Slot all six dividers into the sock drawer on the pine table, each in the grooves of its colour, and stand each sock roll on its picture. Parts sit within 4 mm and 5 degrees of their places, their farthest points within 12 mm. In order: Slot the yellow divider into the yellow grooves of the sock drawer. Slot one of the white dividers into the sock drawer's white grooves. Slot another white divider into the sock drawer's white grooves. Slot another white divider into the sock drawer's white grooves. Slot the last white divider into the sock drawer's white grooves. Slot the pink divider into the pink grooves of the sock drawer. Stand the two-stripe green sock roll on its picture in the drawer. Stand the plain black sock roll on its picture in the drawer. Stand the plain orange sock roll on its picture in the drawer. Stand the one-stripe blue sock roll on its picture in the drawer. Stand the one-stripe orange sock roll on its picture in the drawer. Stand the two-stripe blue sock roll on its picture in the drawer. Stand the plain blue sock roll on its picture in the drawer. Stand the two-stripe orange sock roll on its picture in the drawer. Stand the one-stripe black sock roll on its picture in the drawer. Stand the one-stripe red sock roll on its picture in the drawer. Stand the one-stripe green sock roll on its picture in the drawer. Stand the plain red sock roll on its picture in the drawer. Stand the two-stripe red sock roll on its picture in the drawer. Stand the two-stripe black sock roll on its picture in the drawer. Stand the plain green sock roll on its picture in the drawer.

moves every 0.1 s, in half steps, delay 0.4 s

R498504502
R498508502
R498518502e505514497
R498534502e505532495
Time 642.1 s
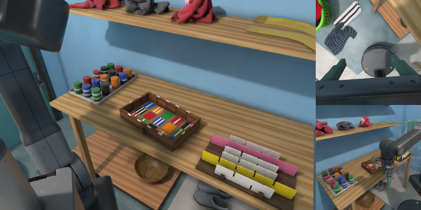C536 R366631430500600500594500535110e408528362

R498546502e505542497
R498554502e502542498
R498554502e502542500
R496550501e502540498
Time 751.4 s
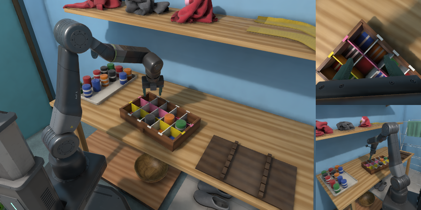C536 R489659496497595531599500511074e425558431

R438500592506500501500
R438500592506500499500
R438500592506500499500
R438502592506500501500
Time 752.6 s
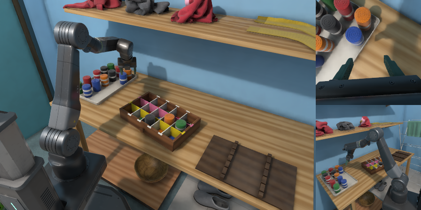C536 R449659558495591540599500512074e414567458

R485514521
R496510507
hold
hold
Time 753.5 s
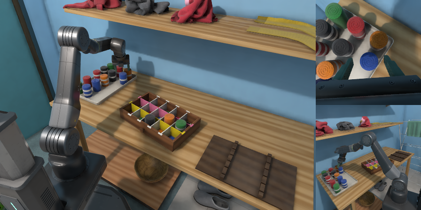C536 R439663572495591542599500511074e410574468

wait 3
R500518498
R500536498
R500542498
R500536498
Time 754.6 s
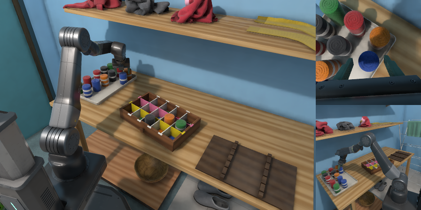C536 R439671572495591542599500512074e411575471

hold
hold
hold
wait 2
R498502500
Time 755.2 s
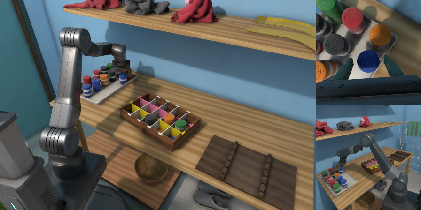C536 R439672572495591542599500512074e411576471

hold
hold
hold
hold
R500488498
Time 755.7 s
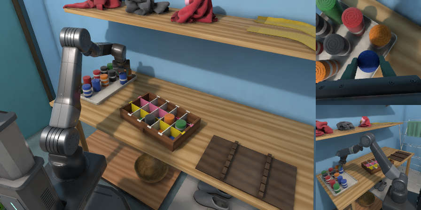C536 R439671572495591542599500511051e411576471

R501470496
R512446482
R524432467
R539430445
R549440431
R555452422
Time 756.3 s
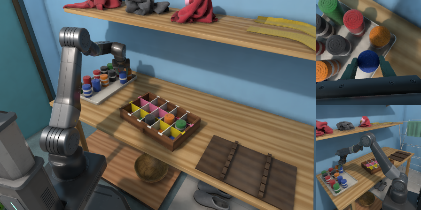C536 R439668572495591542599500512051e411575470

R556462418
R560472415
R561478413
R563486414
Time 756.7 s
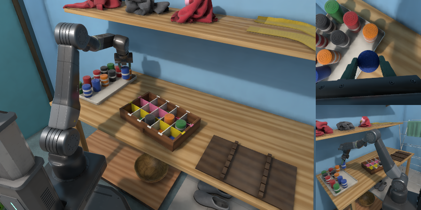C536 R449653559495590542599500512051e413565455

R563492414
R563498412
R561500411
R561504413
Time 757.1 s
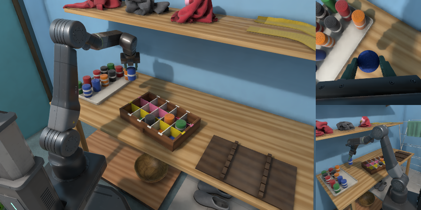C536 R462647541495590543599500512051e416560443

R558506417
R551508428
R542510442
R527512461
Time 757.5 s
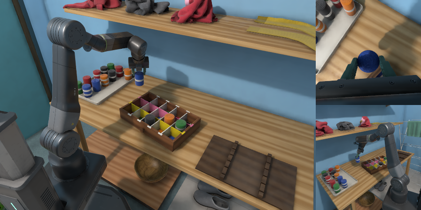C536 R475646522495590543599500512051e419557434

R515512479
R506510491
hold
hold
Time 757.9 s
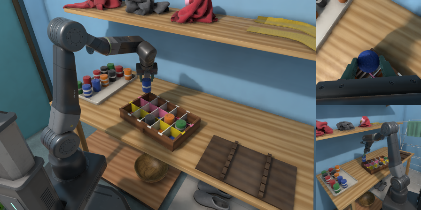C536 R486648507495590542599500512051e422557430

hold
hold
hold
hold
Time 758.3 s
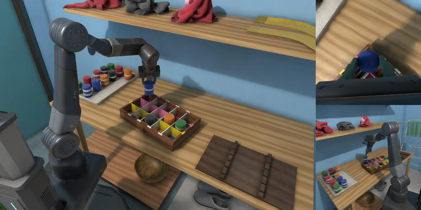C536 R487649505495591542599500512051e423557430

hold
R498518500
R498540500
R500564500
R500576498
R498574498
R498560500
R500542500
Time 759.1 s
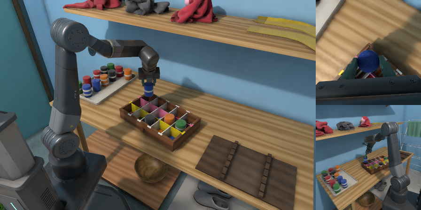C536 R487655506495591542599500512051e425558432

R500526498500500500523
R498512498
hold
hold
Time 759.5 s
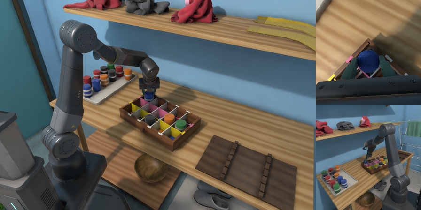C536 R487668506495591542599500512051e429561436

hold
hold
hold
hold
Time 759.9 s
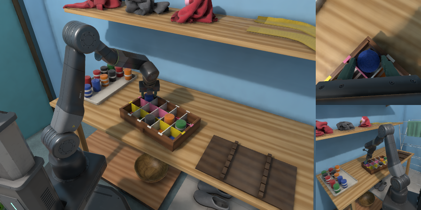C536 R487671505495591542599500512074e430561437

R500488500
R497474503
R487458520
R478452542
R466462566
R457476582498500500500
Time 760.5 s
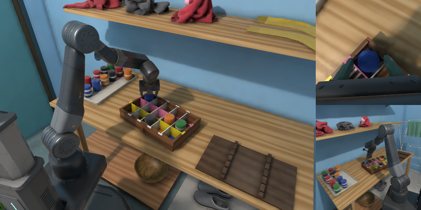C536 R487669506495591542599500511074e430561437

R453488590496500499500
R452494592
R454500592498500500500
R454500592498500500500
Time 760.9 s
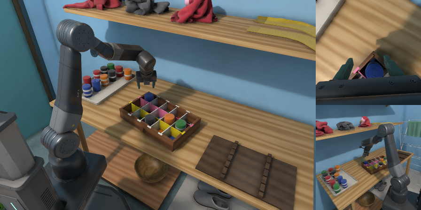C536 R482660516495591542599500511074e425560437

R452502592498500500500
R453502590498500500500
R453502590496500499500
R453500590
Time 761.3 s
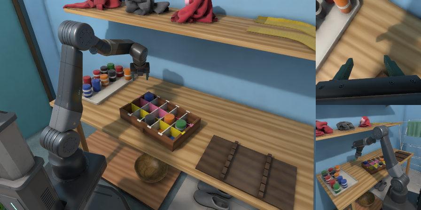C536 R472659537496592539599500511074e422563447

R453502590498500500500
R453504590498500502500
R455506590498500500500
R456508586498500500500
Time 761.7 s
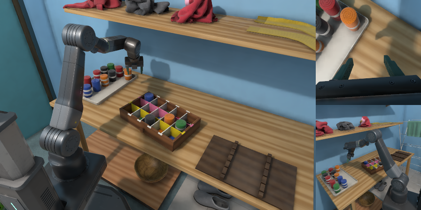C536 R460659559496593536599499511074e419571463

R461510573
R471514557
R482514535
R490514518
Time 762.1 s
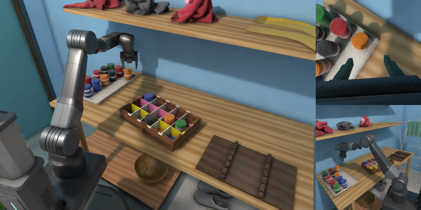C536 R451660577496594534599500511074e417579473

R497508505
hold
hold
hold
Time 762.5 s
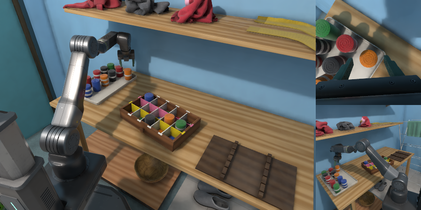C536 R446663588496594534599500511074e414589484

hold
hold
R500500498
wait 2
R501516496
R501534496
R500542498
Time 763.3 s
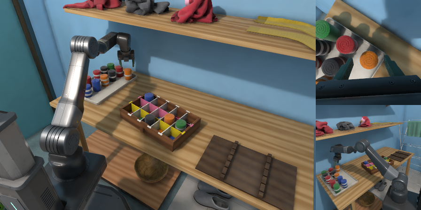C536 R446663588496594534599500511074e414589484

R500536498
R500522498
hold
hold
R498500498500500500462
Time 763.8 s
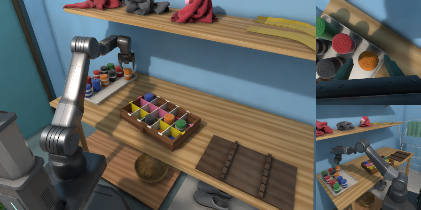C536 R446670588496594534599500511074e415591485

hold
hold
hold
hold
hold
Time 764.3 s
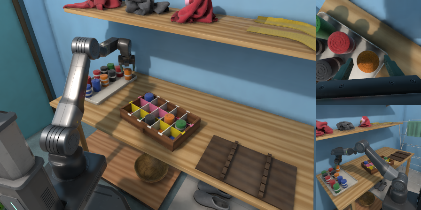C536 R446672588496594534599500511074e415591485

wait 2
R500486500
R501468494
R510448476
R519438451
R527438428
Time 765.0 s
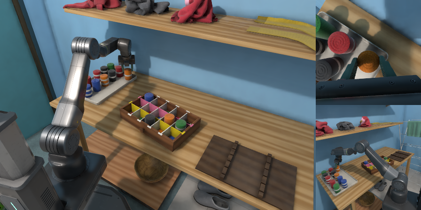C536 R446672588496594534599500511051e415591485

R532448413
R538458406
R538466404
R539472402
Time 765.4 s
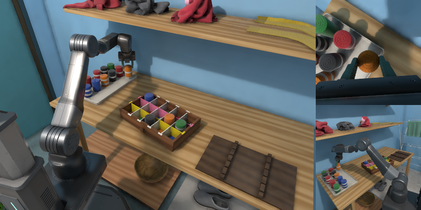C536 R448662583496594534599500511051e415585480

R539478400
R540482398
R540486398
R540490398
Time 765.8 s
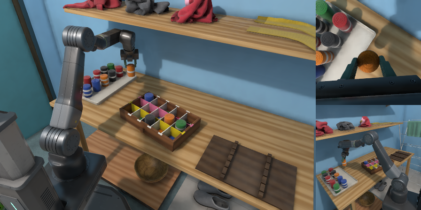C536 R457651561496594535599500511051e417569460

R540494398
R540496398
R539498400
R539500400
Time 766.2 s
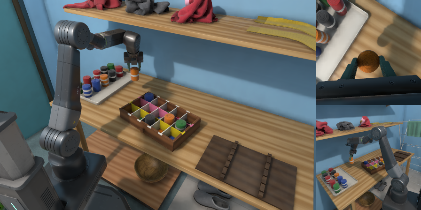C536 R466647539496594535599500511051e418561445

R540500398
R540500398
R540502398
R540502398
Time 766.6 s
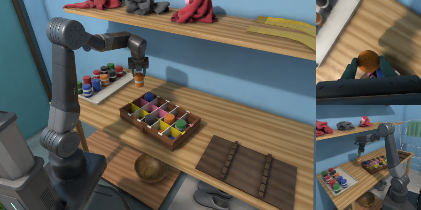C536 R473646520496594535599500511051e418557435

R540502398
R540502398
R539502400
R539500400
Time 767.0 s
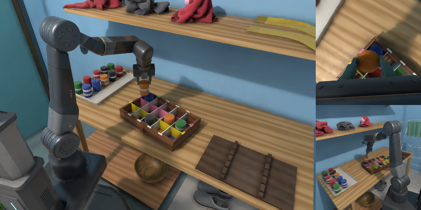C536 R483646495496594535599500511051e417554422

R541502401
R541504401
R538506404
R532508415
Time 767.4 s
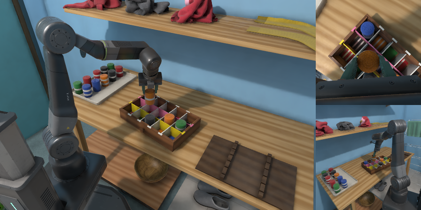C536 R492646472496594535599500511051e417553416

R528512432
R518514455
R510512476
R502508490
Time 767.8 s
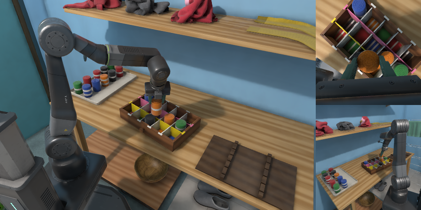C536 R500647451496594535599500511051e421553412

hold
hold
hold
hold
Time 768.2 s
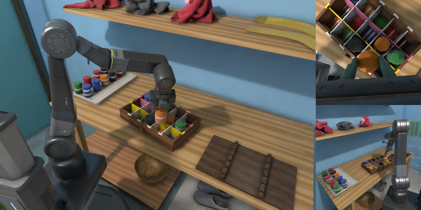C536 R504649443496594534599500511051e423554411

hold
R500502502
hold
R498502502
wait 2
R498520500
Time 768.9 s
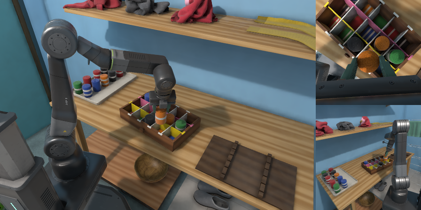C536 R504649443496594534599500511051e423554411

R498540500
R498562500
R498576500
R498576500
